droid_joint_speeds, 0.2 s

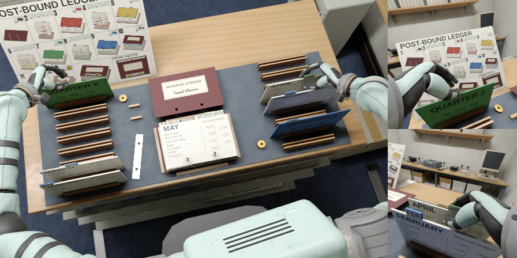R joints 14 78 -30 103 100 -25 32, 471 -337 134, 14 61 -78, 99 -9 11, 13, tips 12 26 104, 18 52 105, 3 52 105. L joints 37 57 -25 74 104 -51 28, 598 335 174, 13 -61 -78, -99 -8 -11, 13, tips 13 -26 104, 18 -52 105, 4 -53 105. Torso joints 378. Base. Camera 57 90 1132, 32 -8 -95, -21 -98 1

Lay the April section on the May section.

[0.02, 0.00, -0.02, 0.01, -0.04, 0.00, 0.05, 0.83, 0.000, 0.000, 0.000, 0.000, 0.000, 0.000, 0.000, 0.000, 0.000, 0.00, 0.00, 0.00, 0.00, 0.00, 0.00, 0.00, 0.83, 0.000, 0.000, 0.000, 0.000, 0.000, 0.000, 0.000, 0.000, 0.000, 0.000, 0.000, 0.000, 0.00]
